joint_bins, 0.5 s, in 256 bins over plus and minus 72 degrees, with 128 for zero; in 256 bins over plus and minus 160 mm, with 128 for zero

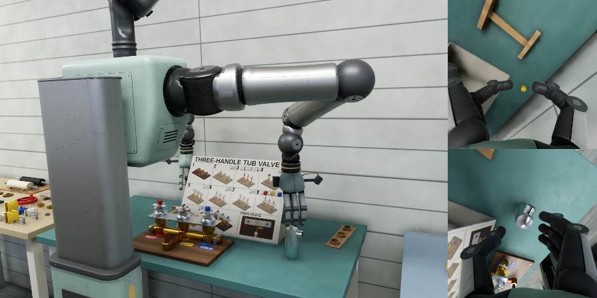R joints 107 77 -130 129 -71 -11 -70, 343 -374 135, -2 -2 -100, -87 -50 2, 57, tips 0 -39 145, 23 36 147, 0 36 147, -23 36 147. L joints 93 20 -120 67 -64 18 -14, 616 185 113, -7 -4 -100, 88 46 -8, 29, tips 0 25 129, 23 -103 129, 0 -22 131, -23 -101 131. Torso joints 823. Base. Camera -732 -697 545, 88 45 -17, 45 -89 -4

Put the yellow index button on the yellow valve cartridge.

128 128 128 128 128 128 128 116 128 128 128 128 128 128 128 128 128 128 128 128 121 123 136 113 125 126 156 60 128 128 128 128 128 128 128 128 128 128 128 128 128 128 128 128
